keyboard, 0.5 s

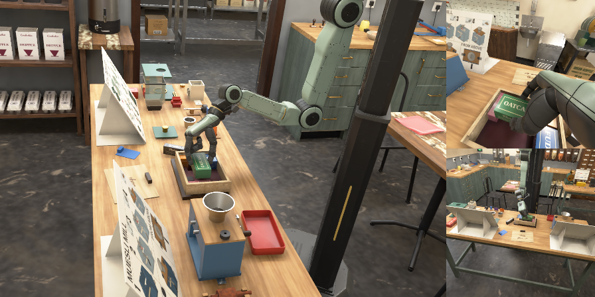R 6 795 1274, 13 88 -45, -97 1 -26, 30, tips 19 23 149, 19 90 150, 8 54 75, -13 52 68. Base. Camera 883, 5 50 86, 99 -11 0

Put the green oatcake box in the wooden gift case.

> a1 f25 s1 x15
